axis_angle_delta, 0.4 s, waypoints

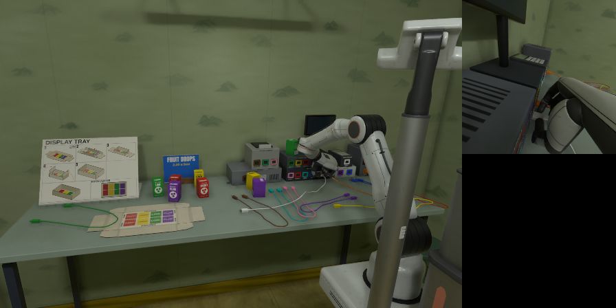R 777 -143 850, 42 -13 -90, -5 -99 12, 4, tips 20 48 154, 26 83 157, 9 64 89, -14 61 79, -31 59 72. Base. Camera -563 670 1391, 94 -21 -27, -21 -98 1

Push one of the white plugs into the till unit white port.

position: -0.6 0.0 1.7; rotation: 0.92 0.31 0.23 0.6; gripper: 1.4; thumb: 0.4 -0.6 0.1; index: -0.1 0.8 0.0; middle: 0.0 -0.2 0.9; ring: 0.0 -0.2 0.5; little: 0.0 -0.1 0.4
